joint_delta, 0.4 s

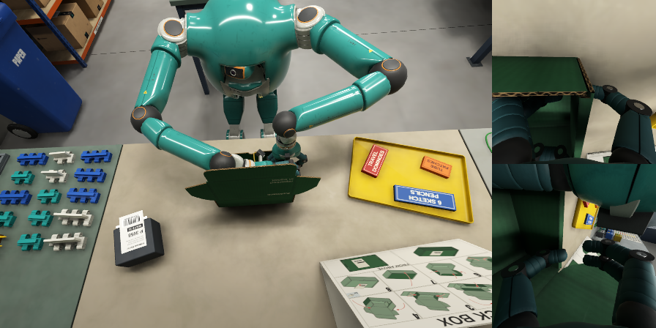R joints 100 38 -69 80 123 -33 -60, 571 163 95, 5 90 -42, -19 42 89, 20, tips 0 -18 128, 12 20 130, -12 20 130. L joints 110 62 -81 112 87 -85 -13, 488 148 16, 7 8 -99, -4 100 8, 30, tips 0 24 130, 12 -23 130, -12 -23 131. Torso joints 384. Base. Camera 863 71 785, -45 -8 -89, -1 100 -9

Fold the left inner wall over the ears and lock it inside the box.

R519509503509497492526507t500494502i500501501m500502501 L499500500500500500500499t500500500i500500500m500500500 B500500500
